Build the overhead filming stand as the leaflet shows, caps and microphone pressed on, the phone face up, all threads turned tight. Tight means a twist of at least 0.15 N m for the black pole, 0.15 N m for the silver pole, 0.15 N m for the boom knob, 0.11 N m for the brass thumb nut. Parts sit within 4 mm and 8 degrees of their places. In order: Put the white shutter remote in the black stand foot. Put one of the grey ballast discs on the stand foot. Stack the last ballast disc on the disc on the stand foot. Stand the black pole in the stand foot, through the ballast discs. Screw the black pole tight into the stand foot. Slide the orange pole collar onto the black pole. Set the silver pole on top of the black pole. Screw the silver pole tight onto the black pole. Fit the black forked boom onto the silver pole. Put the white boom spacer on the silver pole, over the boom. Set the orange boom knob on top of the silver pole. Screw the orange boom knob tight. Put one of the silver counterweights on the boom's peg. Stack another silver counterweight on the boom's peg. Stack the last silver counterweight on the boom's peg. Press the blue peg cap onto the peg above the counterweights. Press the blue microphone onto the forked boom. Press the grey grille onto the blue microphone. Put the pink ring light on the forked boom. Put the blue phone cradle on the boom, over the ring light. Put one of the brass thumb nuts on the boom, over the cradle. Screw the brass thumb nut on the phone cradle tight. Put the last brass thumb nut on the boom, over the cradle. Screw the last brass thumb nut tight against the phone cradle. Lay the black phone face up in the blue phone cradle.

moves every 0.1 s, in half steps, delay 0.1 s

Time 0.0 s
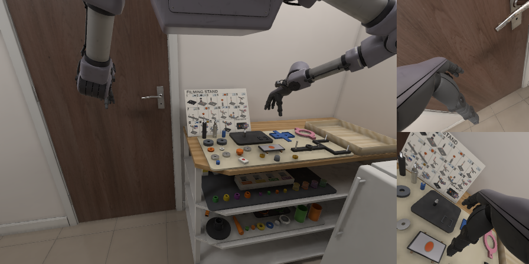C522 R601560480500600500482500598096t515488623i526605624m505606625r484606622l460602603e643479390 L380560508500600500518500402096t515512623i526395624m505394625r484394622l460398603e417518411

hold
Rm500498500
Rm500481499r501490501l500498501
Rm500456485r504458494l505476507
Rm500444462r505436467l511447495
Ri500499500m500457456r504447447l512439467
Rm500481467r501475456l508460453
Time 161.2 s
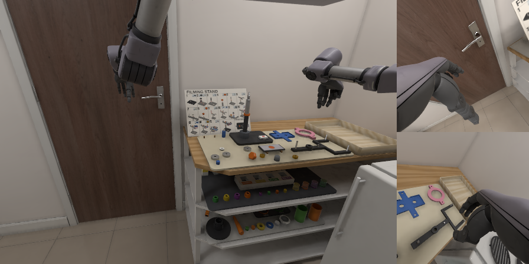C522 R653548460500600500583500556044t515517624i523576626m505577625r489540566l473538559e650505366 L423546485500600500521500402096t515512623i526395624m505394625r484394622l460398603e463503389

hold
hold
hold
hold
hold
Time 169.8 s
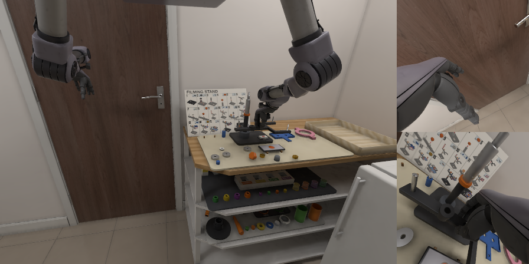C522 R589585487500600500482500598020t514527624i522561626m505562625r488543556l472540551e588505389 L359545497500600500519500402096t515512623i526395624m505394625r484394622l460398603e397503400

hold
hold
hold
R500472500
R500444500
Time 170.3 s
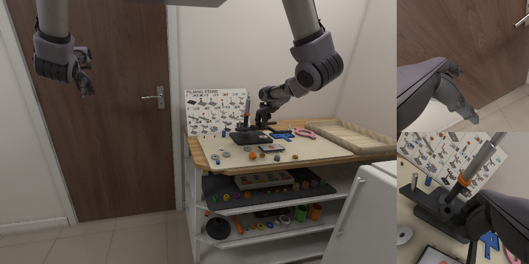C522 R589584487500600500482500598020t514527624i522561626m505562625r488543556l472540551e589504388 L359545497500600500519500402096t515512623i526395624m505394625r484394622l460398603e398503400

R503412500
R501392502
R501378502
R500374503
R496376514
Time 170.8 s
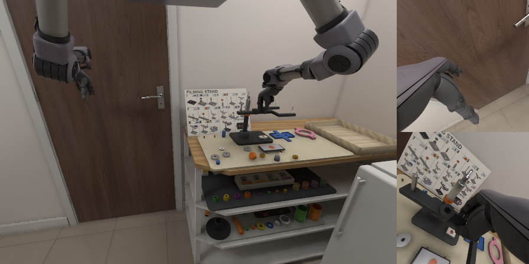C522 R590559487500600501482499598020t514527624i522561626m505562625r488543556l472540551e603493385 L359545497500600500519500402096t515512623i526395624m505394625r484394622l460398603e397503400

R491382530500498500500
R483398552498494501500
R479418569498492501500
R477442567500492500500t507538483m500483492
R483464555500492500500
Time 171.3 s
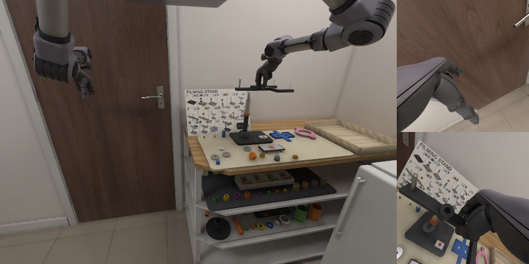C522 R586532499500600500478500597020t514527624i522561626m505562625r488543556l472540551e618475396 L359545497500600500519500402096t515512623i526395624m505394625r484394622l460398603e397503400

R491486530
R496496511
hold
hold
hold
hold
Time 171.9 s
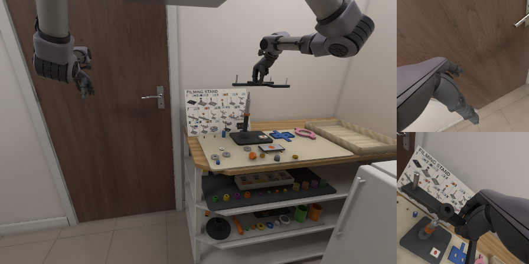C522 R584529504500600500475500597019t516527624i522562626m505562625r488543556l472540551e612482402 L359545497500600500519500402096t515512623i526395624m505394625r484394622l460398603e397503400

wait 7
R503498500
hold
hold
Rt504538483
hold
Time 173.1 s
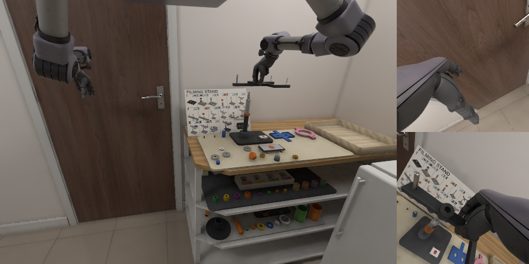C522 R584529504500600500475500597019t516527624i522562626m505562625r488543556l472540551e613482402 L359545497500600500519500402096t515512623i526395624m505394625r484394622l460398603e397503400

R501502502
R498516501502498499500
R497530503504496499500
R497536503504496499500
R498534501
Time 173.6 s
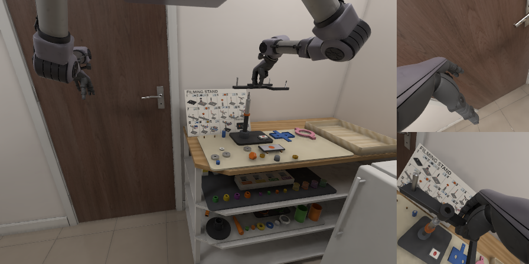C522 R584534505500600502473499596019t514527624i522561626m505562625r488543556l472540551e610485401 L359545497500600500519500402096t515512623i526395624m505394625r484394622l460398603e397503400

R500530500502500499500
R500528500
R500522500
R501518502
R501520502
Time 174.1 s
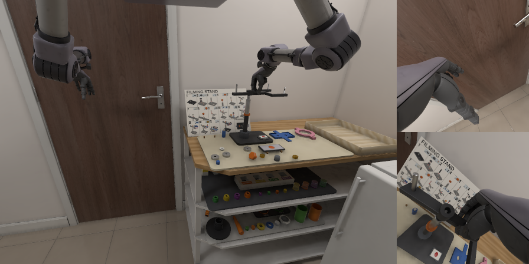C522 R584542505501600502473498596019t514527624i522561626m505562625r488543556l472540551e604492400 L359545497500600500519500402096t515512623i526395624m505394625r484394622l460398603e397503400

R498524501
R499524498
R502520499
R503510500
hold
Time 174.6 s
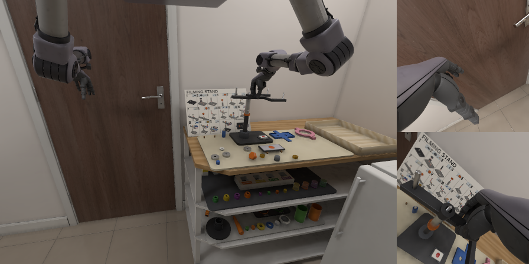C522 R584547505501600503473498596019t515527624i522561626m505562625r488543556l472540551e600496400 L359545497500600500519500402096t515512623i526395624m505394625r484394622l460398603e397503400

hold
R502504499t503520494i499489496m500491496
Rt500499500i500499500m500499500
Ri500501500m500501500
hold
R502502499t500501500i500501500m500501500
R500496500500498500500t500500499i500501500m500501500
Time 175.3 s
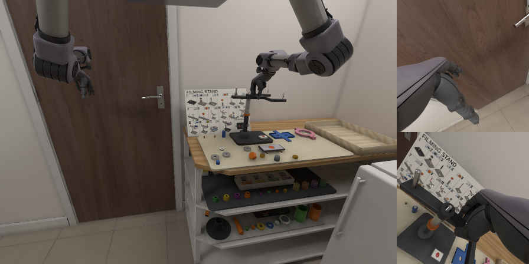C522 R584547505501600503473498596024t515524624i522563626m505563626r488543556l472540551e600496400 L359545497500600500519500402096t515512623i526395624m505394625r484394622l460398603e397503400

R496474495t500496500i500505500m500505500
R487450490500496500500t500493499i501511499m500510499r500498505l500499504
R463446471496486501500t500493500i501511499m500510499r500499505l501497505
R443462459494474502500t500497501i501507500m500507500r500499505l501498506
R455502467496480501500i500502500r500499506l500499505
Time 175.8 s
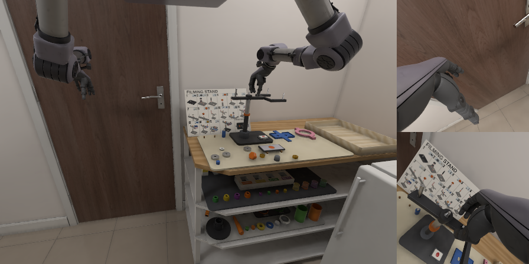C522 R580539502501600502468498595039t515519624i523573625m505572625r488541559l473539554e605491399 L359545497500600500519500402096t515512623i526395624m505394625r484394622l460398603e397503400

R481536487t500502500
R493536495r500499504l500500502
R500514500t500501500l500500501
hold
R502510496497500500500
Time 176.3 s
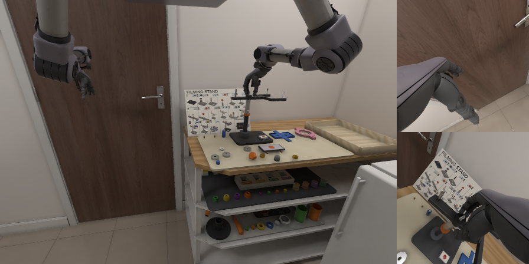C522 R574542498500600501460499592040t515519624i523574625m505574625r489540566l473538559e603494396 L359545497500600500519500402096t515512623i526395624m505394625r484394622l460398603e397503400

Ri500501501
Rm500500501
hold
Rt500497500i500505501m500497499
R502510496t500487501i501515502m500485488
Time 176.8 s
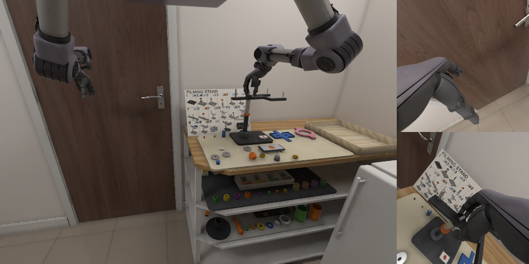C522 R574541498500600501460499592039t515519625i523573625m505574625r489540566l473538559e603493396 L359545497500600500519500402096t515512623i526395624m505394625r484394622l460398603e397503400

Rt500477500i502526501m500471468
Rt501473498i503528500m500474457
Rt501480497i502518497m500485463
Rt500489498m500496483
Rm500499493
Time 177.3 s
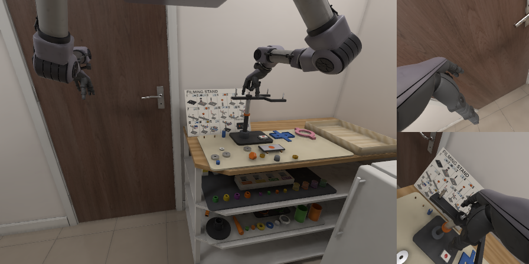C522 R574543498500600500460500592068t515490623i526603625m505544579r489540566l473538559e603494396 L359545497500600500519500402096t515512623i526395624m505394625r484394622l460398603e397503400

Rm500500496
hold
hold
R499474496t500502500i499495501
R499452483500498500500t500505501i499491501
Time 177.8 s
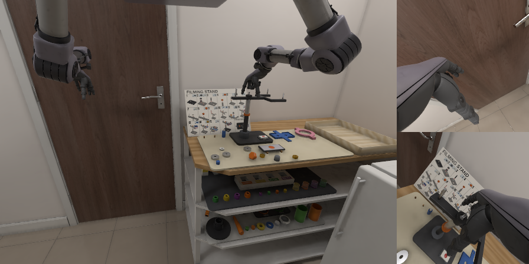C522 R574542498500600500460500592071t515488623i526605625m505543574r489540566l473538559e604493396 L359545497500600500519500402096t515512623i526395624m505394625r484394622l460398603e397503400

R496462444500488500500t500508501i499489501
R488492406500478500500t500509501i499489500
R481524384500472500500t500511501i499489495
R473548385500472503500t500511496i499489490
R464572395500472503500t500511491i499490486
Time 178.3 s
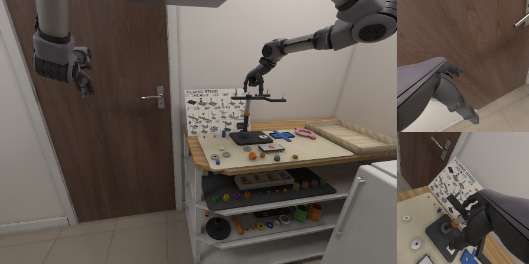C522 R572538481501600500449500586052t515499624i524589625m505543574r489540566l473538559e621470390 L359546497500600500519500402096t515512623i526395624m505394625r484394622l460398603e397503400

R456586414498472501500t500511487i499491489
R443596449498476501500t500510487
R437598479500478500500t500510492i500496498
R427602502500480500500t500504496i500497499
R426602517499482498500t500503499
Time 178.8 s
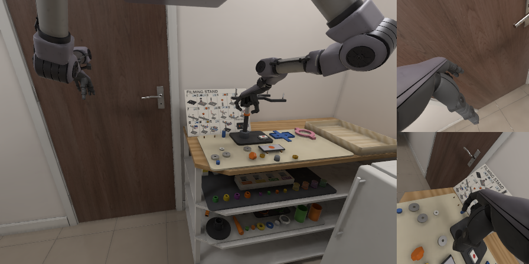C522 R560561463500600501430500572028t515516610i523575610m505543574r489540566l473538559e600494371 L359545497500600500519500402096t515512623i526395624m505394625r484394622l460398603e397503400

R425602522500482500500t500503499i500498499
R425604522500482500500t501506499i500496499m500500499r500500499l500500499
R437608518500484500500t500501500i500499500m500500501r500500501l500500501
R447610514500486500500
R468594508m500500501r500500501l500500501
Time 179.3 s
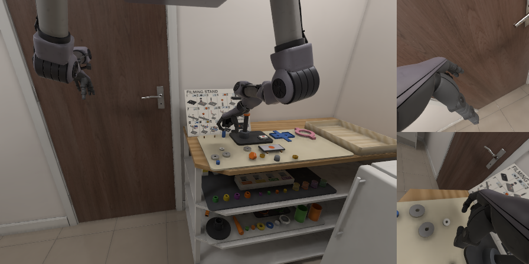C522 R541588468500600500420500560020t516522608i523571609m505543574r489540565l473538559e565514379 L359545497500600500519500402096t515512623i526395624m505394625r484394622l460398603e397503400

R487570503
R500538500
R502514499
hold
hold
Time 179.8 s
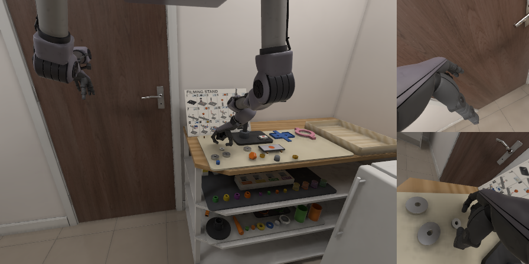C522 R536604469500600500418500557022t515520608i523572609m505543575r489540566l473538560e557516387 L359545497500600500519500402096t515512623i526395624m505394625r484394622l460398603e397503400

hold
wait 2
R500518500
R500536500
R498538501
R500528500
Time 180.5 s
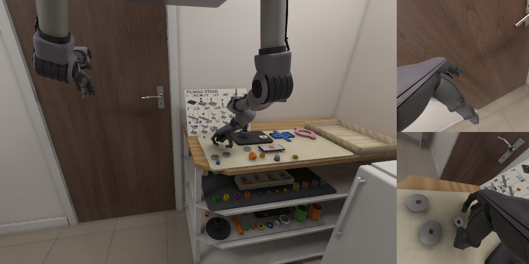C522 R536609469500600500418500557022t515520608i523572609m505543575r489540566l473538560e556516391 L359545497500600500519500402096t515512623i526395624m505394625r484394622l460398603e397503400

R500514500
hold
hold
Rt500503500i500499500
Rt500506500i500495500
hold
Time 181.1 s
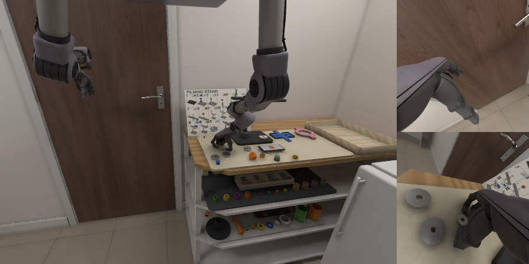C522 R536612469500600500418500557020t515522608i523571609m505543575r489540566l473538560e556517392 L359545497500600500519500402096t515512623i526395624m505394625r484394622l460398603e397503400

hold
Ri500496500
Ri500496500
Rt500501500i500496500
Rt500503500i500495500
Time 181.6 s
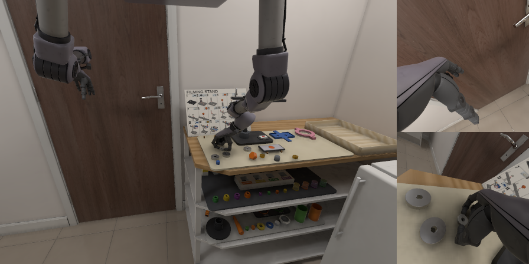C522 R536612469500600500418500557013t515526608i522564609m505543575r489540566l473538560e556517392 L359545497500600500519500402096t515512623i526395624m505394625r484394622l460398603e397503400

Rt500499500i500499500
Rt500502499i500498499m500500498r500500499l500500499
Rt501505498i500496497m500500497r500500497l500500497
Ri500496498m500500497
Rt501506498i500495498m500500497r500500497
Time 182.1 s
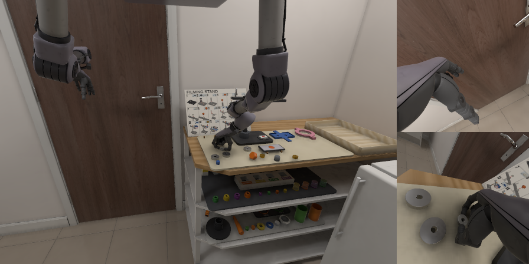C522 R536612469500600500418500557011t515527608i522563609m505543572r489540564l473538558e556517392 L359545497500600500519500402096t515512623i526395624m505394625r484394622l460398603e397503400

R501500502t501506499m500500497r500500497l500500498
R501496502m500500497r500500497l500500498
R503474500i500494498m500500497r500500497l500500498
R507448499m500500497r500500497l500500498
R527422499500496500500
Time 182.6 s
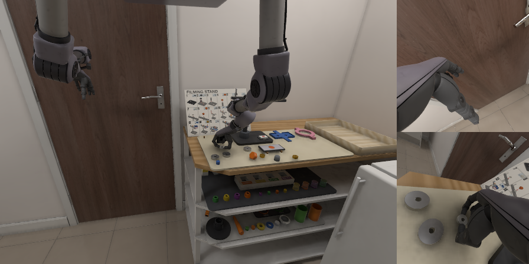C522 R537606469500600500418500557010t515527608i522562609m505543568r489540560l473538555e557516388 L359545497500600500519500402096t515512623i526395624m505394625r484394622l460398603e397503400

R548406499500494500500m500500497r500501497l500501498
R570398500500492500500
R577402499498490501500
R579404502498490501500m500501498r500501499l500501498
R578404507500490500500
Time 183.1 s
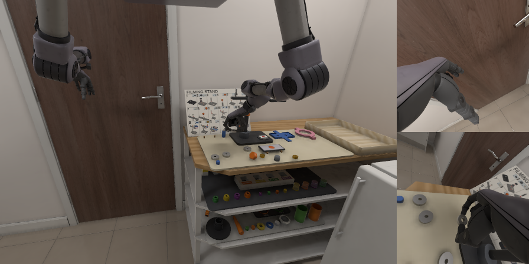C522 R552583469500600500414500552010t515527608i522562609m505543565r488541557l473539553e576511382 L359545497500600500519500402096t515512623i526395624m505394625r484394622l460398603e397503400

R574400518500490500500
R566398531498488501500m500501499r500502499l500501499
R555398548498488501500
R540402562498490501500
R526406577498490501500
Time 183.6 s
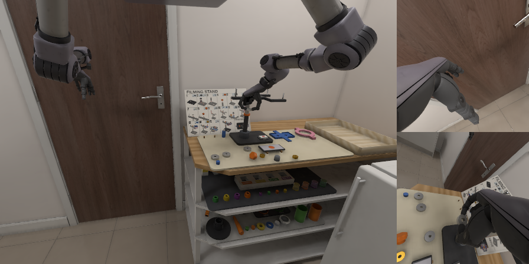C522 R569554478500600500409500542011t515527608i522562609m505545563r488543555l472540551e609487394 L359545497500600500519500402096t515512623i526395624m505394625r484394622l460398603e397503400

R519410587500490500500
R511416589500490500500
R508424586500492500500
R505460566500494500500
R503494544500496500500
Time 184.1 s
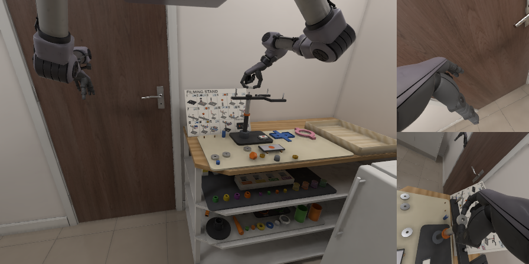C522 R573535499500600500406500535011t515527608i522562609m505545563r488543555l472540551e607486411 L359545497500600500519500402096t515512623i526395624m505394625r484394622l460398603e397503400

R501510520
hold
hold
R500500500
hold
hold
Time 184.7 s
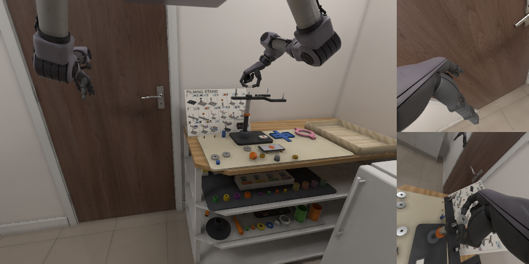C522 R573536502500600500406500534011t515527608i522562609m505545563r488543555l472540551e602489417 L359545497500600500519500402096t515512623i526395624m505394625r484394622l460398603e397503400

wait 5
R500514500
R500528500
R499532498
R499524498
R500520500
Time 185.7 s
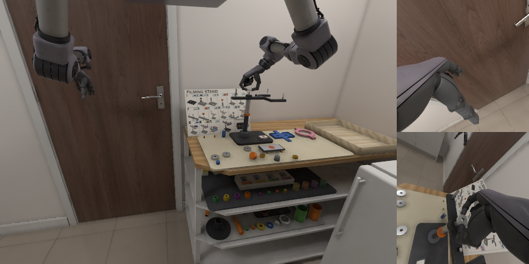C522 R573541502500600500406500534011t515527608i522562609m505545563r488543555l472540551e599492416 L359545497500600500519500402096t515512623i526395624m505394625r484394622l460398603e397503400

R500518500
R500518500
R500516500
R500510500
hold
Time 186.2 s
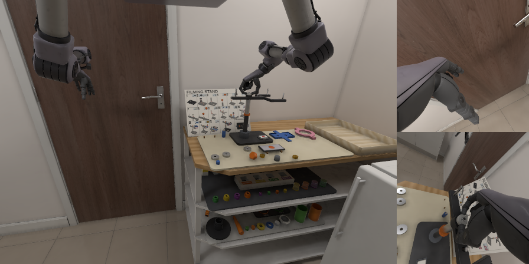C522 R573545502500600500406500534011t515527608i522562609m505545563r488543555l472540551e597494416 L359545497500600500519500402096t515512623i526395624m505394625r484394622l460398603e397503400

hold
Rt501504499i500496499
R500500500500498500500t500501500i500499500
Rt500499500i500501500
R500500500500500500500
Rt500499500i500501500
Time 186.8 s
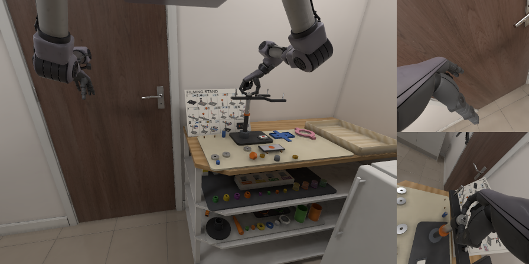C522 R573545502500600500406500533013t515526609i522563609m505545563r488543555l472540551e597494417 L359545497500600500519500402096t515512623i526395624m505394625r484394622l460398603e397503400

R500498500t500499500i500501500
R500482500t500497500i500503500
R500460500t501493500i501509500m500499503r500499503l500499502
R501436502t501495500i501507500m500498507r500499505l500499504
R500418500t500498500m500498507r500499506l500499504
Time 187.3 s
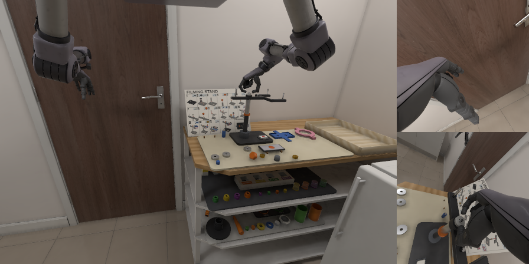C522 R573540502500600500406500533021t515521609i523569609m505545564r488543557l472540552e601491416 L359545497500600500519500402096t515512623i526395624m505394625r484394622l460398603e397503400

R500408500m500499507r500499505l500499505
R500412500m500500505r500499505l500499504
R498428501r500498504l500499504
R500450500m500501502
R500476500
